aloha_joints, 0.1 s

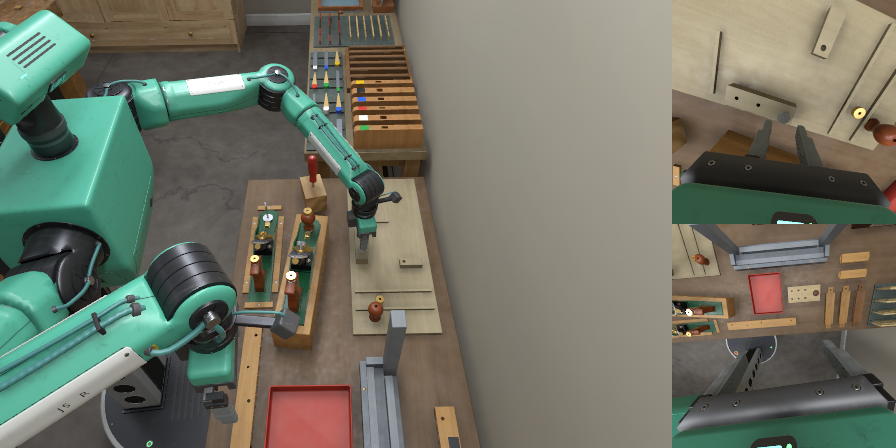R joints 14 118 9 118 125 -96 29, 377 -440 522, 0 0 -100, 0 -100 0, 110. L joints 84 21 -107 77 90 -70 59, 656 96 107, -2 0 -100, 5 -100 0, 35. Torso joints 691. Base. Camera 497 -705 1116, 7 65 -76, 99 -12 -1
[1.463, 0.370, -1.868, 1.337, 1.563, -1.223, 1.030, 0.32, 0.242, 2.059, 0.156, 2.067, 2.188, -1.678, 0.508, 1.00, 0.691, 0.000, 0.000, 0.000]

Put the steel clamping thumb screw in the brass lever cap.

[1.442, 0.357, -1.873, 1.309, 1.548, -1.210, 1.043, 0.32, 0.242, 2.059, 0.157, 2.068, 2.190, -1.678, 0.509, 1.00, 0.691, 0.000, 0.000, 0.000]
